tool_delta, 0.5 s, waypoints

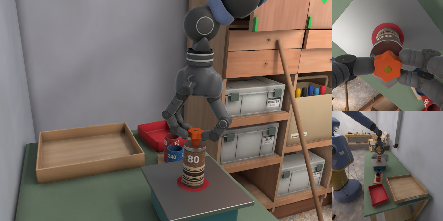R 77 300 652, 0 100 0, -89 0 46, 26, tips 0 -26 159, 15 23 160, -15 23 160. Camera 1338, 1 34 94, 100 -2 0

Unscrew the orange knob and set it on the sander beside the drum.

R500501501500500515518t500491500i500509500m500510500
